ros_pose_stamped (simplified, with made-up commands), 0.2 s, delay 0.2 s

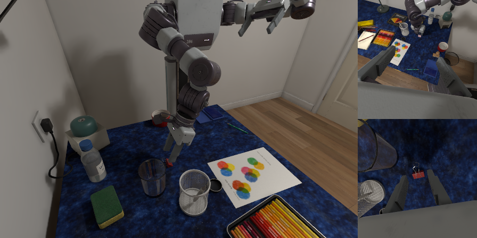R 606 -363 795, -2 -37 -93, -100 6 0, 46. L 480 32 1152, 28 -74 -61, -96 -20 -20, 104. Camera 1013 -504 1242, -76 33 -56, 40 92 0
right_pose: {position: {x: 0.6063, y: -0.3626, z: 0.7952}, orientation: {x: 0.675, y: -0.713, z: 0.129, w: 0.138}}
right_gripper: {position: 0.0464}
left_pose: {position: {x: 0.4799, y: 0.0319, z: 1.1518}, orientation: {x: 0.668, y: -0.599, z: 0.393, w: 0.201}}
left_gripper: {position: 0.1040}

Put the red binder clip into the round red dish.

right_pose: {position: {x: 0.6059, y: -0.3690, z: 0.7569}, orientation: {x: 0.669, y: -0.719, z: 0.128, w: 0.140}}
right_gripper: {position: 0.0436}
left_pose: {position: {x: 0.4802, y: 0.0317, z: 1.1517}, orientation: {x: 0.668, y: -0.599, z: 0.393, w: 0.201}}
